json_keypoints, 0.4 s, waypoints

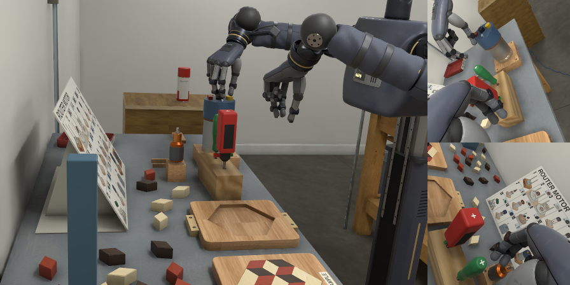R 564 -44 254, 1 2 -100, 86 51 2, 33, tips 15 23 124, 24 71 125, 6 71 125, -10 40 66, -21 39 60. L 533 221 256, 0 0 -100, -4 100 0, 32, tips 14 -23 124, 24 -70 125, 7 -70 125, -10 -40 66, -21 -39 59. Base. Camera 1144 1195 509, -39 -88 -28, -92 39 7
{"right": {"points": [563.0, -46.2, 373.8, 541.3, -57.5, 253.3, 587.3, -30.4, 254.3], "thumb": [15.2, 22.7, 124.4], "index": [23.9, 70.7, 125.3], "middle": [6.3, 71.5, 125.0], "ring": [-9.8, 40.1, 65.9], "little": [-21.4, 38.9, 59.8]}, "left": {"points": [532.7, 221.2, 375.9, 531.8, 247.7, 255.9, 534.0, 195.2, 255.9], "thumb": [14.4, -22.9, 123.9], "index": [23.9, -70.3, 125.2], "middle": [6.7, -70.5, 125.3], "ring": [-9.7, -40.5, 66.3], "little": [-21.3, -39.4, 59.5]}, "base": [0.0, 0.0, 0.000]}

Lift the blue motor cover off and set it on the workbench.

{"right": {"points": [538.1, -120.7, 369.4, 524.4, -140.7, 249.1, 553.2, -97.6, 249.8], "thumb": [15.4, 23.3, 123.9], "index": [23.6, 70.2, 125.2], "middle": [6.3, 69.5, 125.0], "ring": [-9.8, 40.1, 66.4], "little": [-21.5, 38.9, 60.1]}, "left": {"points": [538.4, 73.7, 377.3, 535.7, 99.4, 257.2, 541.0, 47.1, 257.4], "thumb": [14.6, -22.8, 123.9], "index": [23.8, -70.4, 125.2], "middle": [6.7, -70.6, 125.2], "ring": [-9.7, -40.5, 66.4], "little": [-21.2, -39.3, 59.5]}}
